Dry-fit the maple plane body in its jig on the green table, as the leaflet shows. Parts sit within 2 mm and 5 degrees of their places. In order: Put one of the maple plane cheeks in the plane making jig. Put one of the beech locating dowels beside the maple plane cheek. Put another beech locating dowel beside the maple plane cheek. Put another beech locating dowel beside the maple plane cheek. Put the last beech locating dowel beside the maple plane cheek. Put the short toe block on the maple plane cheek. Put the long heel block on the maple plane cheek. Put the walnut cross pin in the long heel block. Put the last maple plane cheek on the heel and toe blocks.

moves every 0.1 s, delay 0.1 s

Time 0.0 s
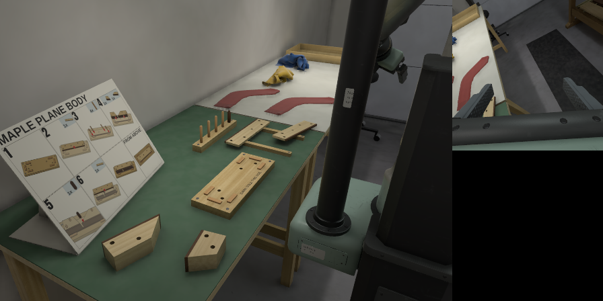C529 R609569492550557566566524429110e592483382

hold
R500500501
R499500503
R497499508499501501500
R494498514497502501500
R491499520496502501500
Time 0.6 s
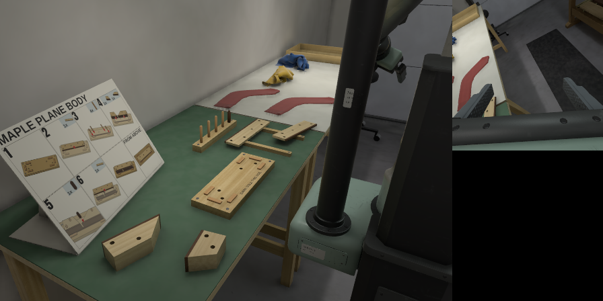C529 R608569495550558564565524428110e592482386

R488500524495502502500
R485502527493502502500
R480505530492501503500
R476508531491501504500
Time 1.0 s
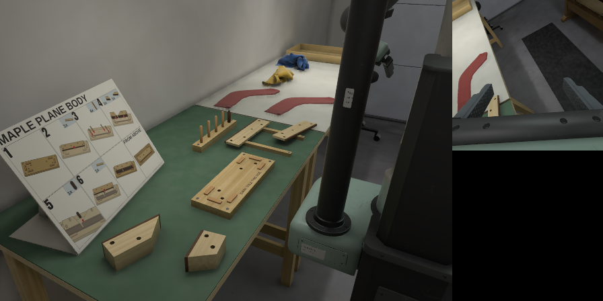C529 R602569506550565557562519424110e592483401

R471511531489501505500e492508544
R465515532487500506500e487511547
R459519531486499506500e484515548
R454522529486497507500e483519547
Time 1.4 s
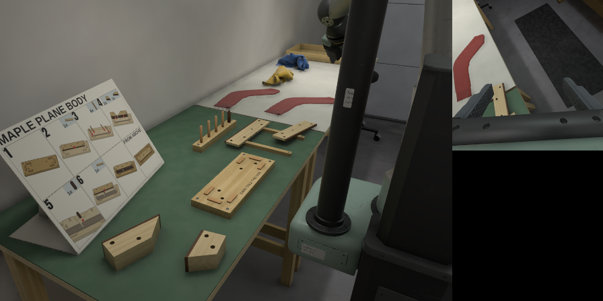C529 R588575520545578543560509421110e587488422

R449525526485495508500e481522545
R445526522485494509500e478524543
R442527518486493510500e476526539
R441527514486492510500e476528535
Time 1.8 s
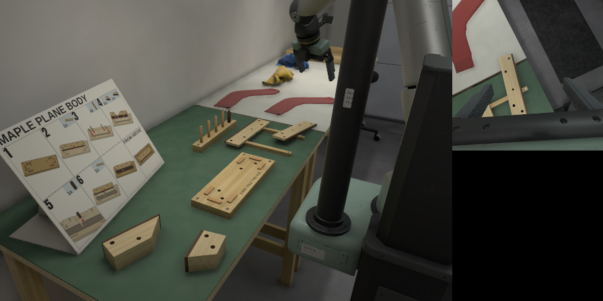C529 R565586531531591526565499424110e577499441

R441526511487491510500e476529531
R444524508489491510500e477528526
R448521504490491510500e479527521
R453519501491491510500e482525517
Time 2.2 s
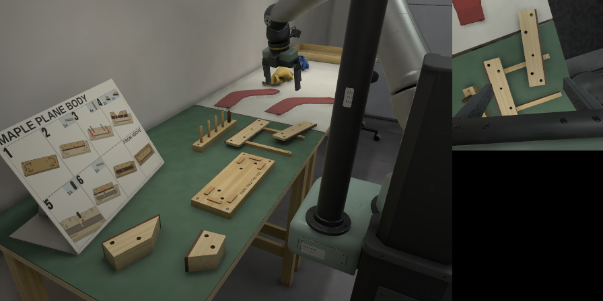C529 R539597536514598510575496434110e567512454

R460516500493492508500e485521513
R468512499495494507500e487517510
R476509499497495505500e491512506
R485505499498497503500e495508504
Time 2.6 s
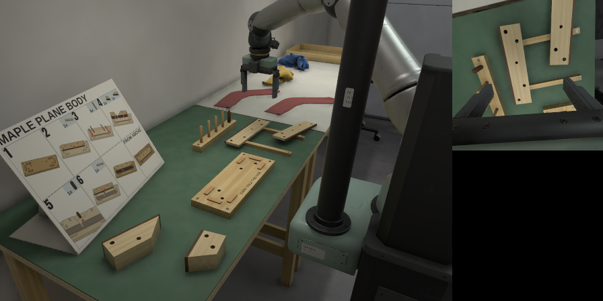C529 R522604536502600501583499444110e561520459

R493502500499499502500e498503502
R499501500
hold
hold
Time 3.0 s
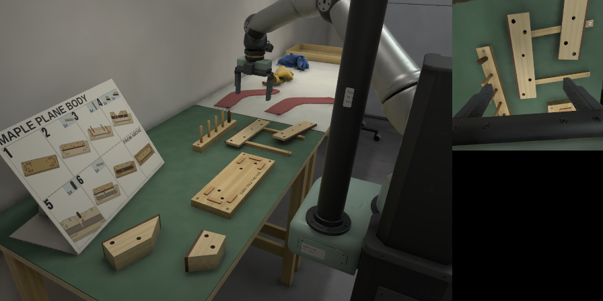C529 R519605536500600500584500445110e560521459

R499508500500500500474
R498517500
R496527500500499500500
R494533499
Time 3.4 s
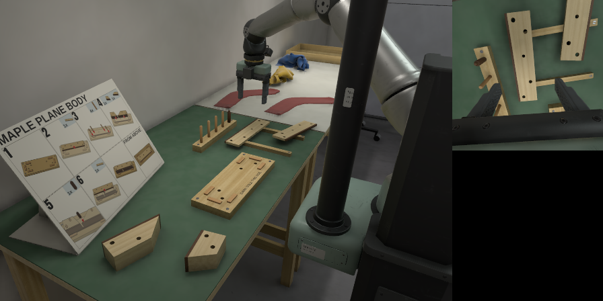C529 R518612536500600500584500446084e559523461

R494537499
R495535500500499500500
R496532500
R497529500
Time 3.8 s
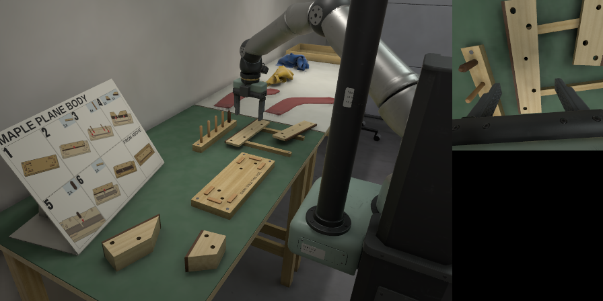C529 R516627536500600500585500447084e557530465

R499523500
R500517500
R500509500
hold
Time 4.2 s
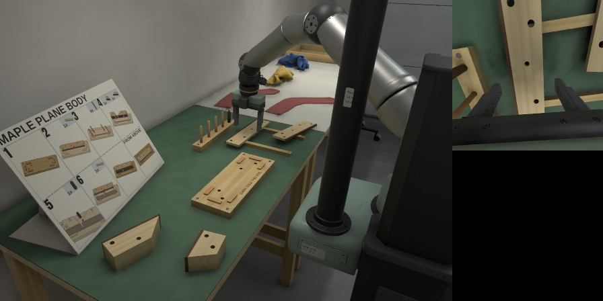C529 R516635535500600500585500447084e556534466

hold
hold
R500505500
R500510500
R499512500
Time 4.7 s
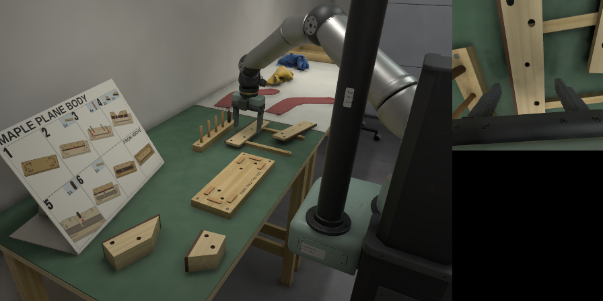C529 R516637536500600500585500447084e556535467

R499510500
R500506500
R500502500
hold
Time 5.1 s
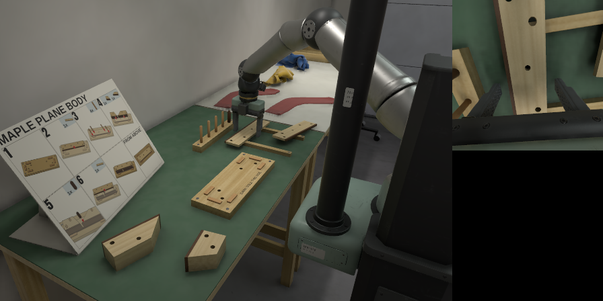C529 R515640536500600500585500447084e555537468

hold
R500500500500500500460
R500500500500500500460
R500500500500500500460
R500500500500500500460
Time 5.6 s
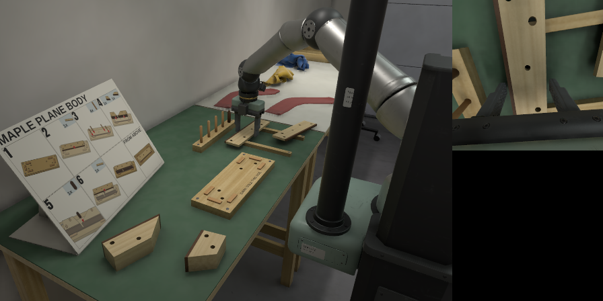C529 R515640535500600500585500447057e555537468

R500500500500500499490
R500500500500500499490
R500495500500501500490
R500486499501503500500
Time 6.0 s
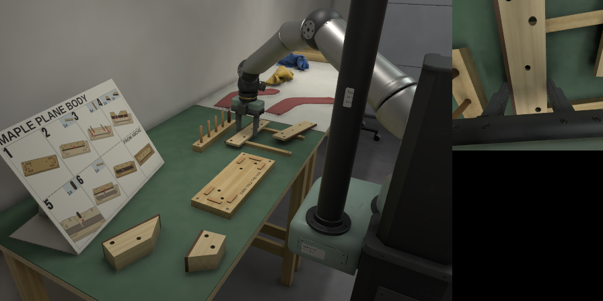C529 R515640535501600500585499447057e555537467

R501482494501510500500e497484489
R501485488500520500500e495483486
R501489485500526500500e495483486
R501492483500528500500e494484486
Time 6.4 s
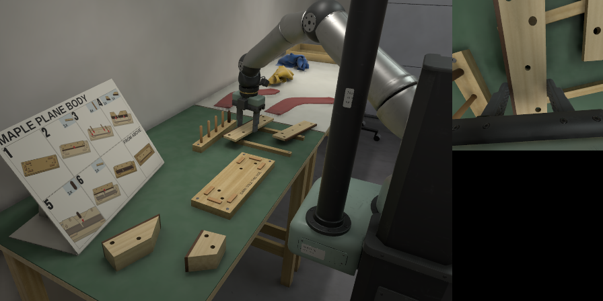C529 R516633532500600501571500429057e553529462

R501494483499529500500e493486486
R501496483499530500500
R501497484500529500500
R501498483500529500500
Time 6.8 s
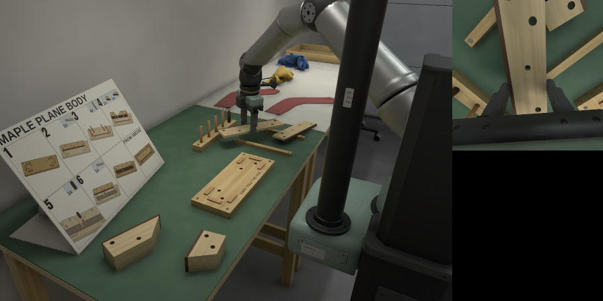C529 R516631524500600500532500405057e550523456

R500498483500529500500
R499499483500529500500
R498498484500529500500
R498498484500529499500
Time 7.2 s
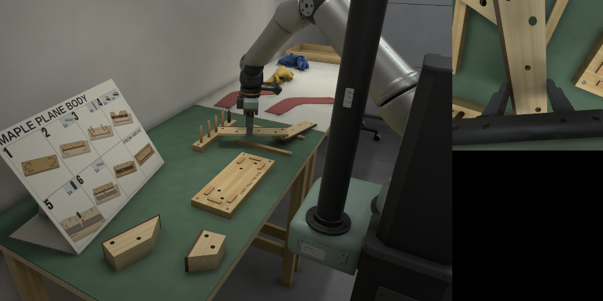C529 R516631517500600500487500401057e547519449

R497498484500529499500e488495483
R496499485500529500500e488496484
R495499485500530500500e489496485
R495498485500530500500e489496485
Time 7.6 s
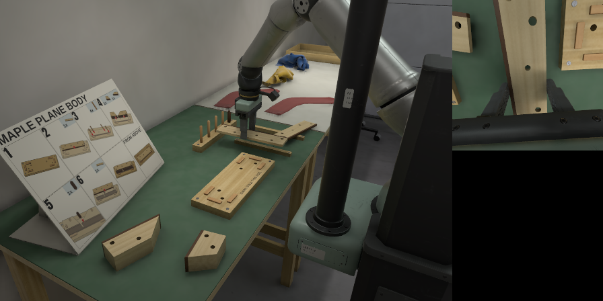C529 R514630510500600501445501417057e542517442

R494498485500529500500e489497484
R492498486500529500500e490498485
R492499486500529500500e489499485
R491498486500529500500e489499484
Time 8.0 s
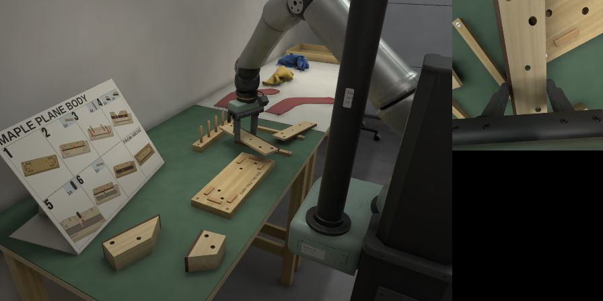C529 R511629504501600501413501450057e537516435

R491498486500529500500e489500484
R490499487500529500500e489501484
R490499486500529500500e489501484
R490499486500529500500e489501484
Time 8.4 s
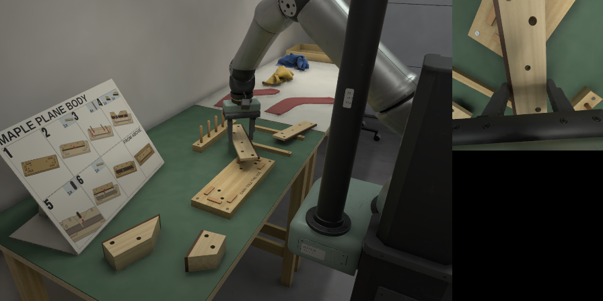C529 R507629497501600500400501493057e532516428

R490500487500529500500e489502484
R490501487500528500500e489503485
R492503489500523500500e491504488
R495505493500517500500e493504492
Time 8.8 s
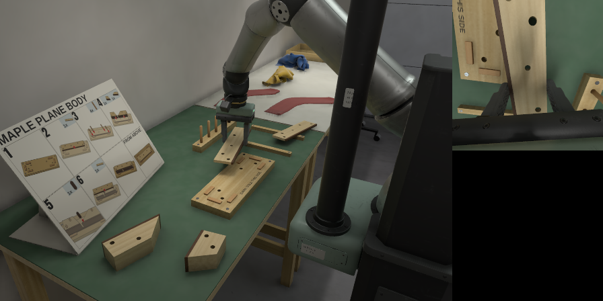C529 R503629492501600500407501536057e527518422

R497505496500510500500
hold
hold
hold
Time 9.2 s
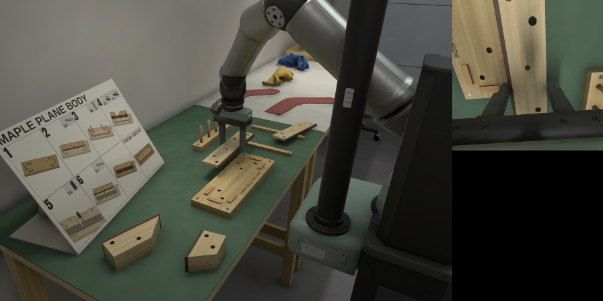C529 R501630490501600500412501548057e526518421

hold
Re506495505
Re511493509
R501499497
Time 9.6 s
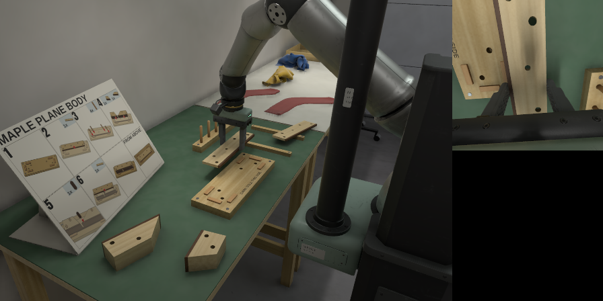C529 R501630490501600500412501547057e528517423

R502500489499501498500e503495497
R504501479498501496500
R505501471498500496500
R506502464498500496500
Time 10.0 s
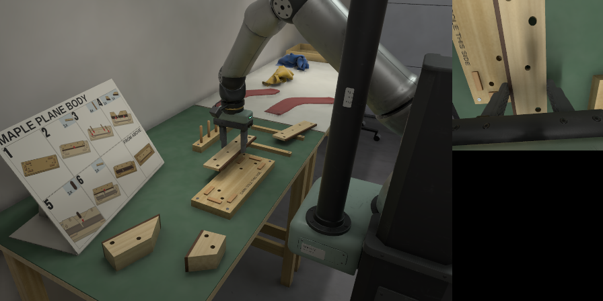C529 R503631482505600498412505548057e529514419

R507502462498500496500
R507502463498500496500e504490484
R506504465498500495500e508490492
R505506471498500496500e507493497
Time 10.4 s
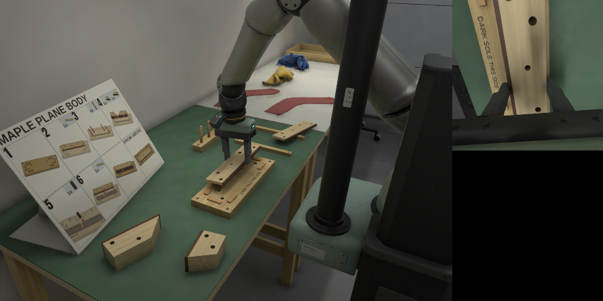C529 R506632465511599496413512548057e531510412

R503509481e502498499
R502510490
R501508496
R499505499
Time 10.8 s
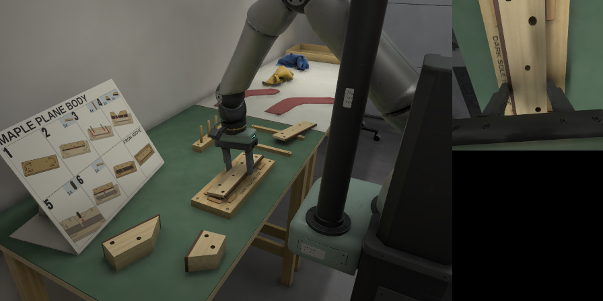C529 R507636459513599495413514548057e531510412

R498502500
R498501500
R497500500
R497500500500500501500e503498503
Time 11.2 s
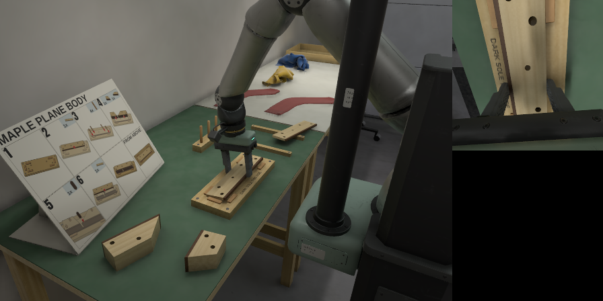C529 R506637459513599495413514548057e530511412

R498501500502500504500
R498502500503500507500
R498503500503500507500
R498503500502500506500
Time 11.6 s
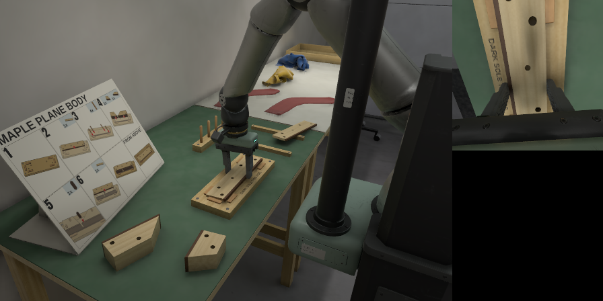C529 R506638459506600498412506548057e533508414

R499503500502500505500
R500502500502500504500
hold
hold
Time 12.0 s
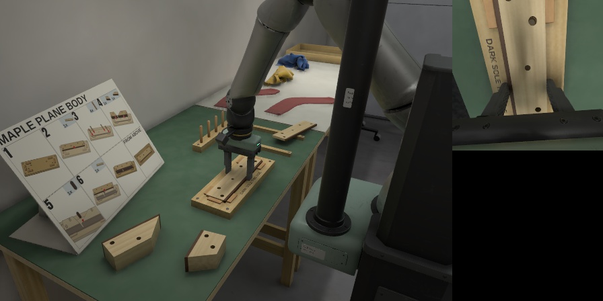C529 R506638459500600500412500548057e535507415

R501501500
hold
hold
R500501500500500500517
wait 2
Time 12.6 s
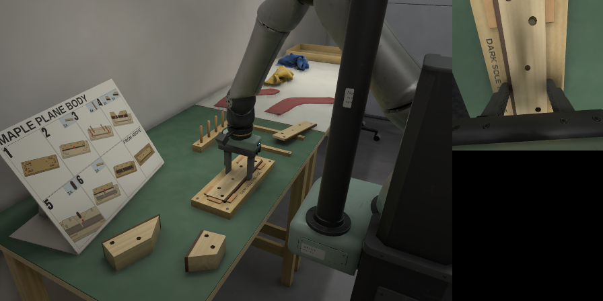C529 R506638459500600500412500548074e535507415

R501500500
R501498500
R500492500
R500488500
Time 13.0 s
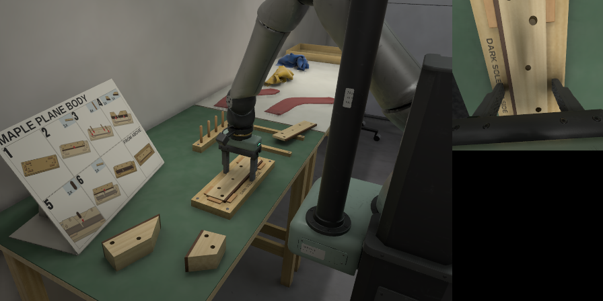C529 R506638459500600500412500548074e536506414

R500488500
R500491500
R500495500
hold
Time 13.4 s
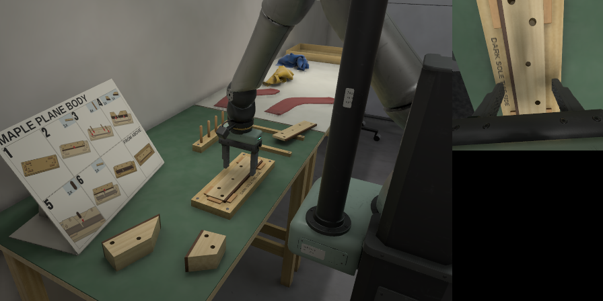C529 R506633459500600500412500548074e538504413

hold
R499496507498504501460
R497492515495509503460
R497492526492514506464
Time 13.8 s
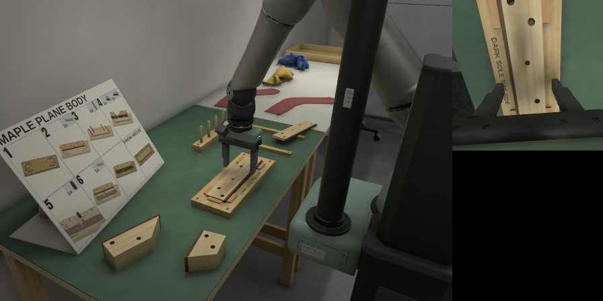C529 R506632461499600498414500552051e539504415

R495493535489518508500
R494493541488521510500
R494494544489523511500
R493494544490523513500
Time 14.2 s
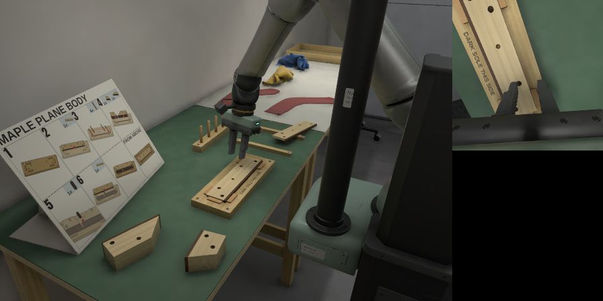C529 R504628477483597485433500574030e543508431

R493494546491523514500
R493493546493523514500e512513530
R493493546494523515500e513513527
R492493547495523516500
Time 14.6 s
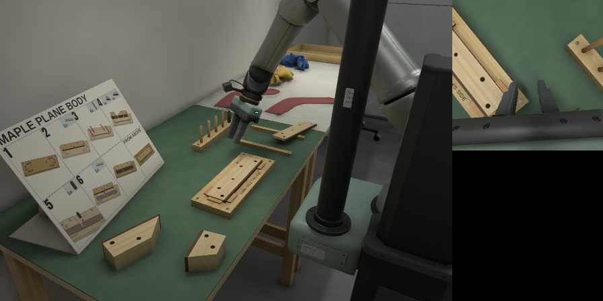C529 R501625498458589483463500593030e549514445

R493493549496523516500
R493492548498523516500
R494492549500523516500
R494493549501523516500
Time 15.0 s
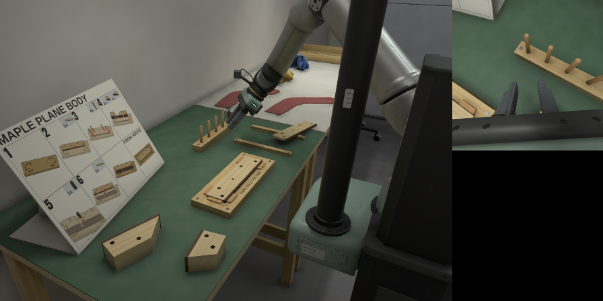C529 R498622519434575498497500600030e557519456

R493494548502522516500e511512517
R493498544503520514500e506514515
R492503538503517511500
R490511526503511507500
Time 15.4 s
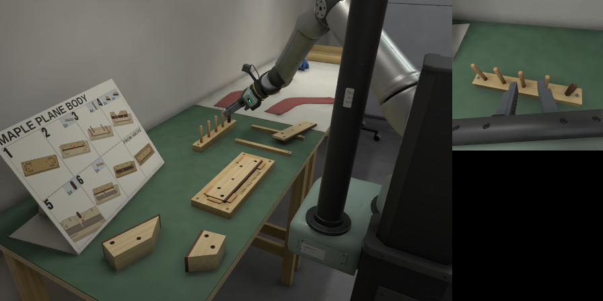C529 R495620540423559523529500596030e560526463

R488517515502506503500
R488519508
R489516504
R494509501
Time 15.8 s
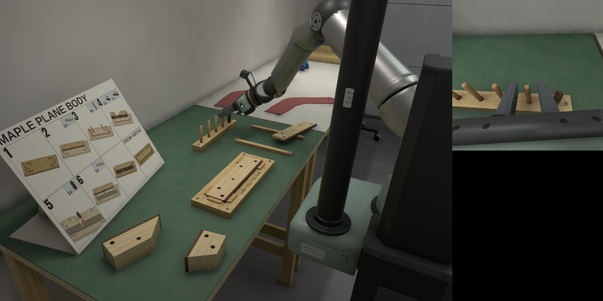C529 R490627547422555530536500593030e558534467

hold
hold
R500500500500500501500
hold
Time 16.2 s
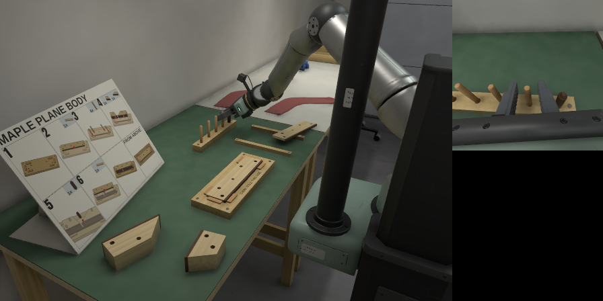C529 R489628547422555530536500593030e558534467

hold
R500500500500500500470
hold
hold
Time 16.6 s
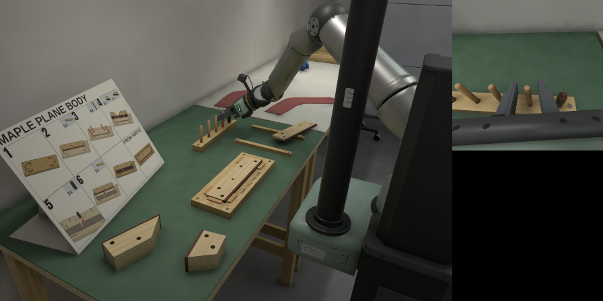C529 R489628547422554530536500593011e558534467

hold
R500498500
R500490500
R500480499
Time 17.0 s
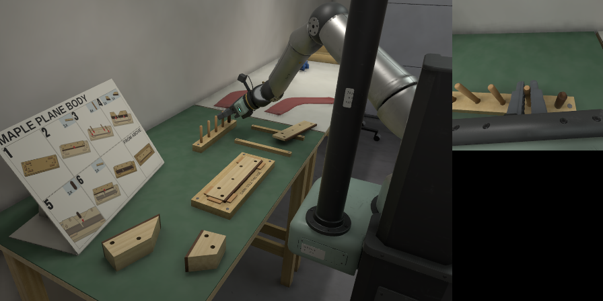C529 R490628547422554530536500593008e558533467

R502472492
R504468482500499499500
R506474469500498500500e505468478
R508486457500497500500e505469477
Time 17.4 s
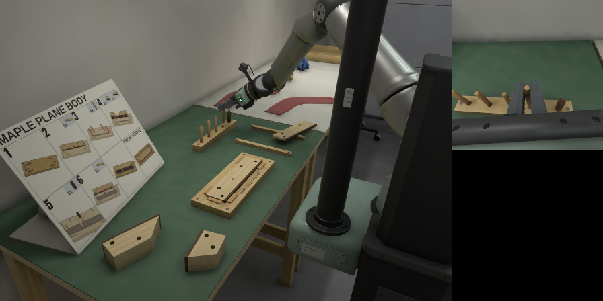C529 R491615541422554530536500593008e561521459

R509494452500497500500e507472478
R509498449500497500500e507476479
R510501448499497500500e506478479
R510501449499497500500
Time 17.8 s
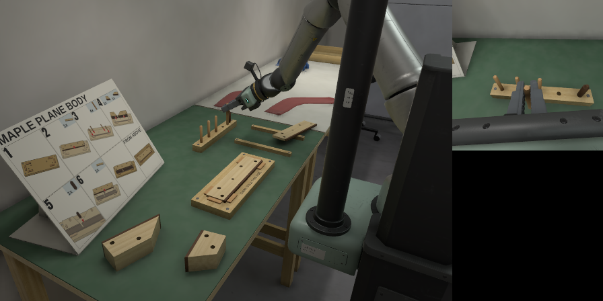C529 R495613520420554527532499595008e563509450

R510501449500497500500
R509501448500497500500
R509500449500497500500
R510501450500497500500
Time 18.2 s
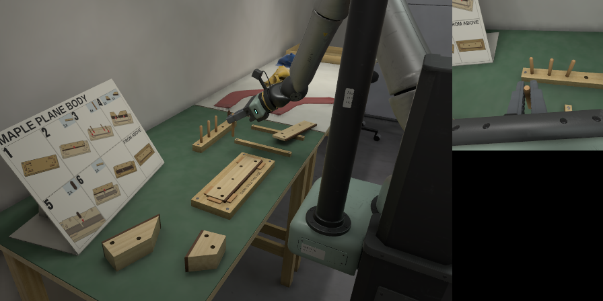C529 R499613497419554524528500596008e566502441

R509503453499497500500
R508505458499497500500
R507510466
R505514474500499500500
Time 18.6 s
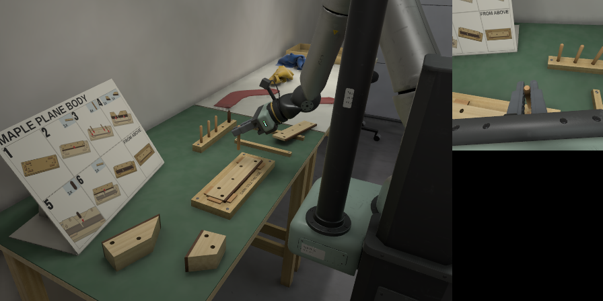C529 R503614477419554521525500597008e566498436

R502516485
R501515494e488510508
R501510499
hold
